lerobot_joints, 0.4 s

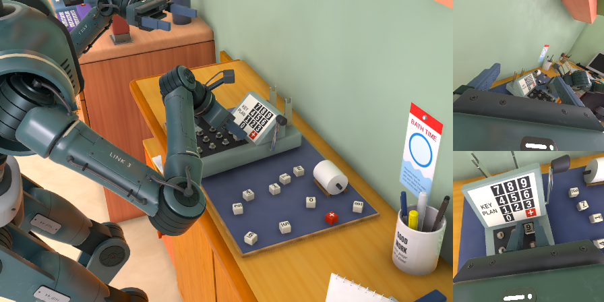R joints 49 28 -62 120 -157 93 60, 486 -71 842, 65 9 -76, 14 -99 0, 22. L joints 6 44 9 138 -101 48 -6, 426 172 1039, 68 -73 -7, -73 -68 7, 110. Torso joints 300. Base. Camera 127 -1144 1524, 25 80 -55, 95 -32 -4
{"right_j1.pos": 49.4, "right_j2.pos": 28.5, "right_j3.pos": -61.6, "right_j4.pos": 120.0, "right_j5.pos": -156.8, "right_j6.pos": 93.1, "right_j7.pos": 60.2, "right_grip.pos": 20, "left_j1.pos": 6.1, "left_j2.pos": 43.9, "left_j3.pos": 9.0, "left_j4.pos": 138.1, "left_j5.pos": -101.3, "left_j6.pos": 47.5, "left_j7.pos": -6.4, "left_grip.pos": 100, "t1.pos": 300.0, "forward.pos": 0.0, "left.pos": 0.0, "turn_left.pos": 0.0}

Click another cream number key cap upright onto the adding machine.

{"right_j1.pos": 60.2, "right_j2.pos": 30.5, "right_j3.pos": -61.5, "right_j4.pos": 121.4, "right_j5.pos": -146.4, "right_j6.pos": 96.7, "right_j7.pos": 62.3, "right_grip.pos": 20, "left_j1.pos": 6.2, "left_j2.pos": 43.9, "left_j3.pos": 9.0, "left_j4.pos": 138.2, "left_j5.pos": -101.4, "left_j6.pos": 47.5, "left_j7.pos": -6.3, "left_grip.pos": 100, "t1.pos": 299.7, "forward.pos": -0.1, "left.pos": 0.0, "turn_left.pos": 0.0}
